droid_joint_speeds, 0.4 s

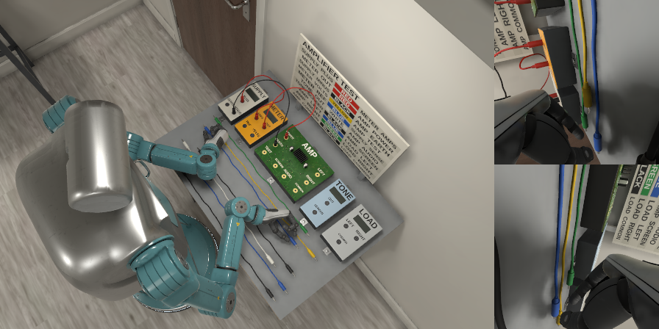R joints 13 22 -43 104 -44 -94 19, 423 -303 31, 1 -85 -53, 100 1 0, 6, tips 15 32 124, 15 61 125, 7 44 74. L joints 18 5 -52 92 -53 -102 20, 418 184 32, -1 85 -53, -100 -1 0, 6, tips 15 -32 124, 16 -62 125, 6 -44 74. Torso joints 341. Base. Camera 156 -425 1348, 21 30 -93, 81 -58 0

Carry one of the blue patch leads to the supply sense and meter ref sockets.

[-0.03, 0.01, 0.01, -0.12, 0.01, 0.10, 0.10, 0.94, 0.000, 0.000, 0.000, 0.000, 0.000, 0.000, 0.000, 0.000, 0.000, -0.03, 0.03, 0.01, -0.12, 0.02, 0.11, 0.09, 0.93, 0.000, 0.000, 0.000, 0.000, 0.000, 0.000, 0.000, 0.000, 0.000, 0.000, 0.000, 0.000, 0.000]
